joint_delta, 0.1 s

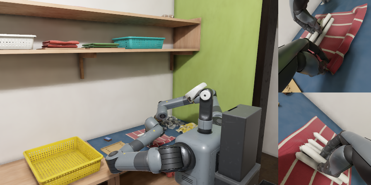R joints 111 77 -113 101 -98 48 -124, 604 -210 40, 0 0 -100, 100 -7 0, 13, tips 17 30 124, 25 60 125, 6 59 124, -14 58 121. L joints 64 33 -61 118 45 -81 55, 498 -101 25, 0 1 -100, -81 59 1, 0, tips 19 -58 117, 25 -65 123, 6 -42 122, -13 -53 121. Torso joints 464. Base. Camera -389 834 663, 72 -67 -20, -69 -73 -2

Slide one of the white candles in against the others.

R495503502499506490479487t501511497i500494498m500497499r500498499 Lt502488493i499511496m500504497r500500500
